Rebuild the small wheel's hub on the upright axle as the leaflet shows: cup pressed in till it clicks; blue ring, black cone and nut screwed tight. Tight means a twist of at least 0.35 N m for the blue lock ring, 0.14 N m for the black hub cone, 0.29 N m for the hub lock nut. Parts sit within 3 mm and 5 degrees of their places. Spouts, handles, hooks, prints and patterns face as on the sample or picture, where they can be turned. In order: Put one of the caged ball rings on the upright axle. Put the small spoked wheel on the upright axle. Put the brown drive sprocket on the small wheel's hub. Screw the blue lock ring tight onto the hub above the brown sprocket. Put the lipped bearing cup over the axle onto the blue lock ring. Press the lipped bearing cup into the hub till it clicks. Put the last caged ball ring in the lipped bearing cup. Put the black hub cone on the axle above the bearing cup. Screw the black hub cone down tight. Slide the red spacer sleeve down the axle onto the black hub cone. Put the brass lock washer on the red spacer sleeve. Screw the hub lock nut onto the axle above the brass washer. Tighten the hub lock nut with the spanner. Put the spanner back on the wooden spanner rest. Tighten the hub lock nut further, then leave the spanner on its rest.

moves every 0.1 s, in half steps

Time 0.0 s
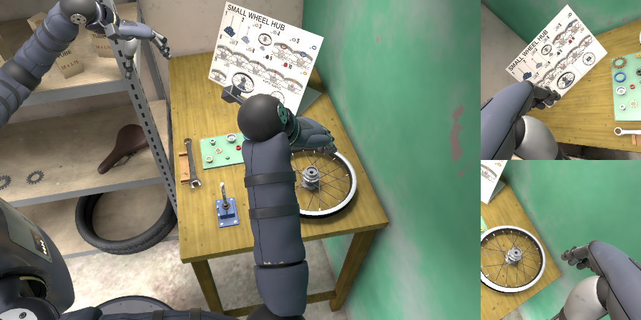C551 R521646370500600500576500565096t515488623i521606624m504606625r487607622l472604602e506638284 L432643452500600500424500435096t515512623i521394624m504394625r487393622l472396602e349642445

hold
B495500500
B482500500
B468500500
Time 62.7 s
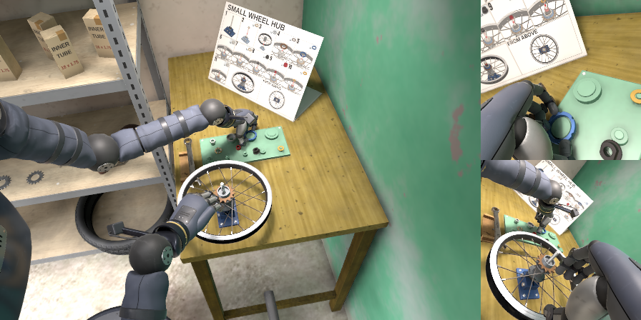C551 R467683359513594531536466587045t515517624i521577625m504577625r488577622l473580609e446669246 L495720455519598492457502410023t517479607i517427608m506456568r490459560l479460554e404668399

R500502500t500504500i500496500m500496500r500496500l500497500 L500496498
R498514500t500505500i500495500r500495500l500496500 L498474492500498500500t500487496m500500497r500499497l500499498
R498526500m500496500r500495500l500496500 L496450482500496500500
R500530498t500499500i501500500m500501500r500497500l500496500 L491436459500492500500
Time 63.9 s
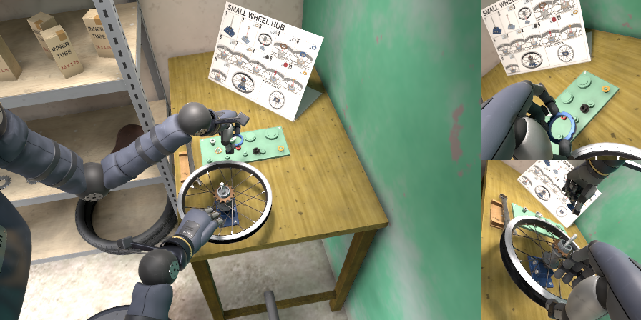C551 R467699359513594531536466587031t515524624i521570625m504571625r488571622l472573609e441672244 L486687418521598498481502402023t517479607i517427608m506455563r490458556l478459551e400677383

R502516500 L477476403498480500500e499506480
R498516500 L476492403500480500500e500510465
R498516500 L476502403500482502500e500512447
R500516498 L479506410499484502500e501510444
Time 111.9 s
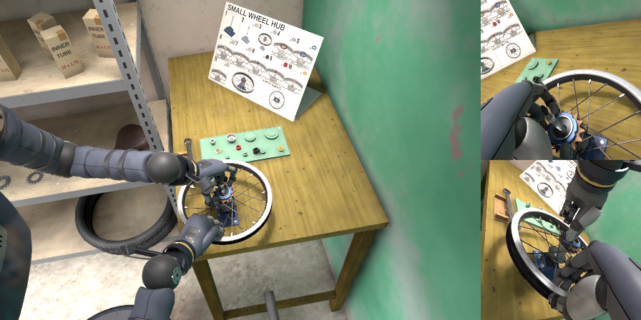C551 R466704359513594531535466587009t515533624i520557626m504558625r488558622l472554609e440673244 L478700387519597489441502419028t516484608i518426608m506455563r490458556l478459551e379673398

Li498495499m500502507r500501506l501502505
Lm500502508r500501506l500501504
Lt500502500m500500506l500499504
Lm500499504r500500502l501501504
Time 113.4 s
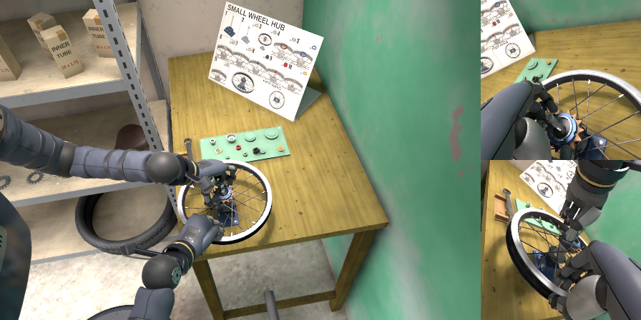C551 R466704359513594531535466587009t515533624i520557626m504558625r487558622l472554609e440673244 L478700387520597488441502419029t515484608i516424607m506456574r490460566l479461559e379673398

Lt501495498i500505500
L500500500500510500500t501495499i501505500
L500500500500524500500t501500500i500505500
L500500502500554500500t500497499i500503499
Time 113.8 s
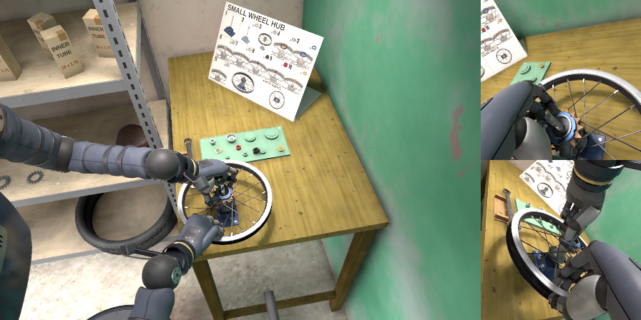C551 R466704359513594532535466587009t515533624i520557626m504558625r487558622l472554609e440673244 L479701387518597485430502429025t517482607i517428608m506456574r490460566l479461559e378671401

L502500501500584500500t500487497i502512495m500500497r500500498l500500498
L502500500500598500500t501477493i504520490r500500497
L502498500500598498500t502475491i505523488m500500497r500500497l501500497
L502498500500592498500t502475491i505524488m500500497r500500497
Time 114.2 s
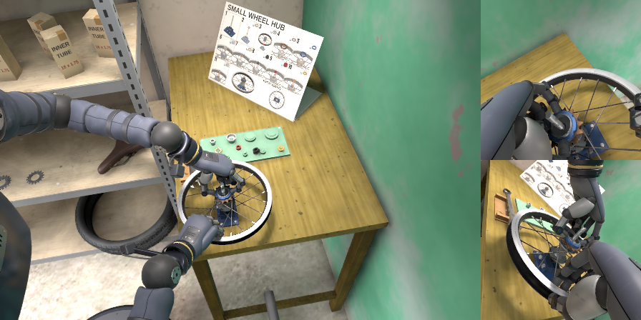C551 R466705360513594531535466587009t515533624i520556626m504557625r487558622l472554609e439673244 L478701387503598478400502492022t515479606i525428608m506456571r490460563l479461557e376654422

L503498495498586499500t503475491i500525487m500500497r500500497l501499498
L505500495498582499500i498525486m500500497r500500497l501499498e555434543
L504500499500580500500t504475490m500500497r500500497l500500498e559454525
L503500497500580498500m500500497l500500498
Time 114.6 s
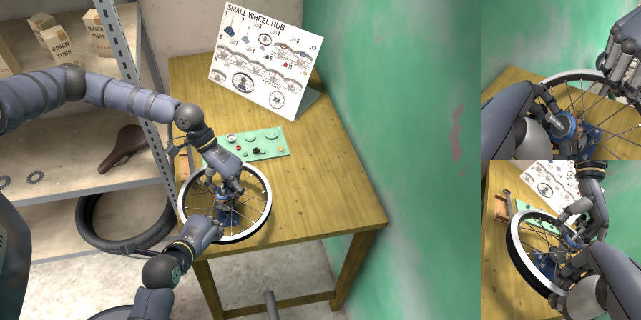C551 R466704360513594531535466587009t515533624i520556626m504557625r487558622l472554609e439673244 L478701387490597480414501552022t517479607i518428608m506456567r490460560l479460554e387640432

L501500498500588498500m500500497r500499497l500500498
L501500496500598498500
L501500496500602500500m500499498l500499498
L501500494500602500500
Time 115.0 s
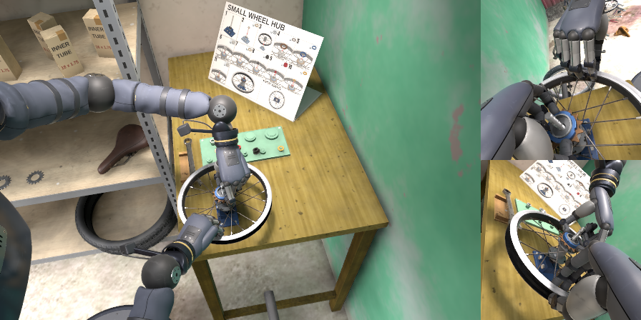C551 R466704360513594531535466587009t515533624i520556626m504557625r487559622l472554609e440673244 L478701387480598492470502595022t518479607i517428608m506456564r490459557l478459552e404643426

L499500494498594500500m500499498r500499499l500499499
L499500496499580502500
L497498497499550502500
L498498499498520500500r499498499l500499500
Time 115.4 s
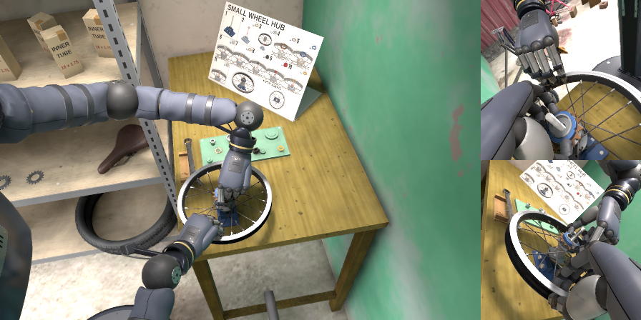C551 R466704359513594532535466587009t515533624i520556626m504557625r487559622l472554609e440673244 L478701387478598502517502599023t519479607i517428608m506455562r490458556l478459551e420643418

hold
R498500500500500500500 L498500500500498500500
R500500500
hold
hold
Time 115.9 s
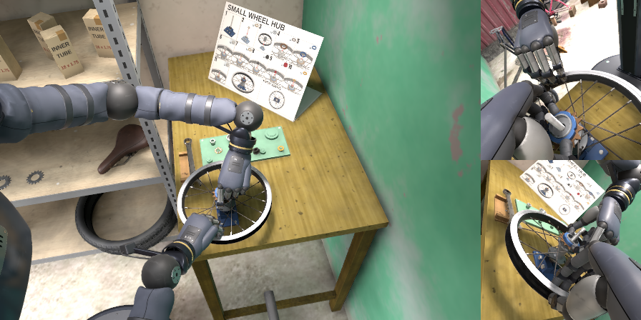C551 R466704360513594531535466587009t515533624i520556626m504557625r487559622l472554609e440673244 L478701387478598503516501599023t518479607i517428608m506455562r489457556l478458551e420643418

hold
Lt500481494i503519491
Lt500494499i501506498
Lt500501500i500499500
Lt500503500i500498500
Lt498504500i500497500
Lt498504501i500495500m500500501
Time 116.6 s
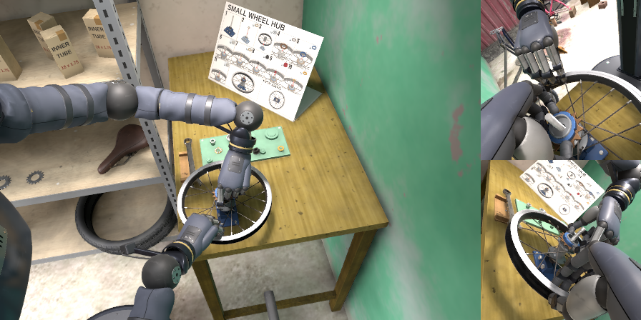C551 R466704360513594531535466587009t515533624i520557626m504557625r487558622l472554609e440673244 L478701387478598502517501599027t517482607i516425608m506455562r489457556l478458551e420643418

Lt498505501i500495499m500501505r500501502l500500503
Li499497499m500501506r500502506l501502505
Lt499504501m500500506r500501504l501503506
Li500501500m500500506r500501506l500501503
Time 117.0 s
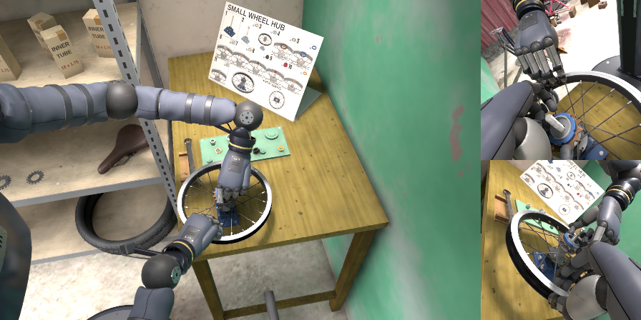C551 R466704360513594532535466587009t515533624i520557626m504557625r487558622l472554609e440673244 L478700387478598502517501599032t516486608i516421608m506456568r490458561l478460556e420643418

Lt499502501m500500505r500501505l500500502
Lm500501504r500502503l500500502
Lr500500502
L500502502500490500500t500499500i500501500r500500501l501501502
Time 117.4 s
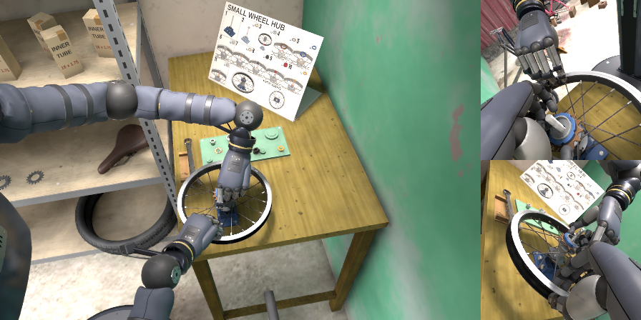C551 R466704360513594532535466587009t515533624i520557626m504557625r487558622l472554609e440673244 L478700387478598502517501599032t516486608i516422608m506457574r490460565l478460558e420643418

L500498502498448500500t500499499i499500500
L501496504498406500500t500499499
L497496507498388500500t500499499
L497496505498388500500e392484548
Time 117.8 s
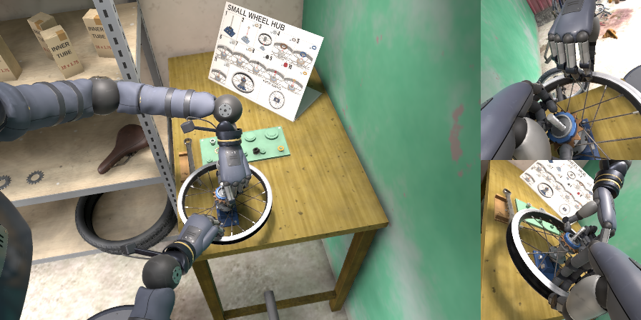C551 R466704360513594531535466587009t515533624i520557626m504557625r487558622l472554609e440673244 L478700387480597490459501591030t516485607i516422608m506457574r490460566l479461560e404644425

L499496502498400500500
L502498500500410500500
L500500498500414500500e436488515
L498500499500418498500e437522492
